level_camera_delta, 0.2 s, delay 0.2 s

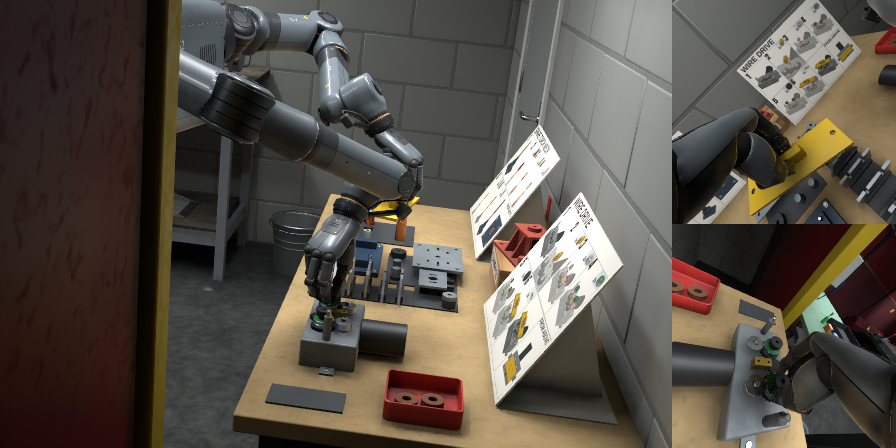R 47 597 1473, 0 100 0, -60 0 -80, 16, tips 16 30 123, 25 64 124, 6 61 124, -14 43 56. L 174 490 1763, 0 100 -1, -93 0 38, 7, tips 17 -34 123, 24 -57 125, 6 -57 124, -14 -43 56. Base. Camera 1534, 3 30 95, 100 -10 0

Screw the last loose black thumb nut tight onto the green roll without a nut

R501499497499605500485t504525491i499487495m500491496r500500500 L499499499500500500493t506461480i498523489m500518490r500500500 B500500500
